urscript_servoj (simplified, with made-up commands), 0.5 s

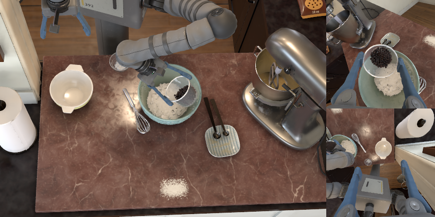R joints 158 1 -125 60 -70 135 155, 416 0 1420, 0 0 -100, 37 -93 0, 124. L joints 140 42 -134 134 -139 145 -108, 361 379 1127, 0 77 -64, 84 -35 -42, 104. Camera 1191 450 2782, -41 -6 -91, -26 96 6
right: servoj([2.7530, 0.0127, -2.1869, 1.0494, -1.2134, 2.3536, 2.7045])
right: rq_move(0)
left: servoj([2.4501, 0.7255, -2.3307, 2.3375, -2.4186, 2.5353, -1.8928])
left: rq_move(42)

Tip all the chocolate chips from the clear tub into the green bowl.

right: servoj([2.7530, 0.0135, -2.1863, 1.0502, -1.2126, 2.3523, 2.7059])
left: servoj([2.4291, 0.5076, -2.4191, 2.4538, -2.4747, 2.5056, -1.6217])
left: rq_move(48)
